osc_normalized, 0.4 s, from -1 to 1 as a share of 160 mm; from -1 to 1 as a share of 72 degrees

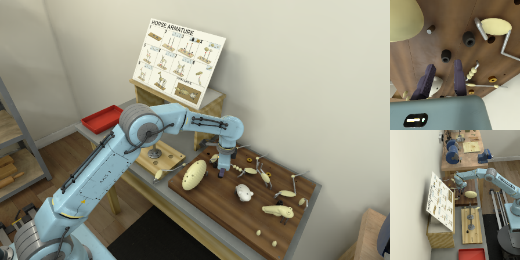R 650 -190 48, 1 1 -100, 87 49 1, 39. Base. Camera 65 -464 714, 64 46 -61, 62 -78 6

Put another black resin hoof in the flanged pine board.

[-0.044, -0.013, -0.155, -0.010, 0.001, 0.007, 0.19, 0.000, 0.000, 0.000]
